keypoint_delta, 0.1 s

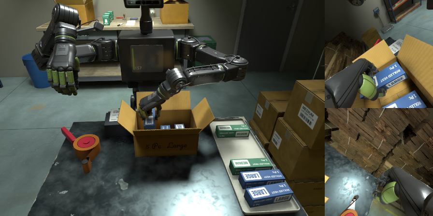R -279 316 629, 0 100 0, 5 0 -100, 20, tips 15 30 125, 21 64 125, 4 64 126, -12 65 122, -27 67 109. L -57 536 790, -2 100 9, 100 2 4, 27, tips 15 -17 124, 15 -74 125, 6 -45 64, -10 -42 57, -22 -42 52. Base. Camera 680, 0 53 85, 100 0 0

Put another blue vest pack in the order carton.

R500500500500500505501500496t500500500i500500500m500500500r500500500l500500500 L500552500484500499514500500t501493499i501507499m500500500r500501500l501500500 B500500500
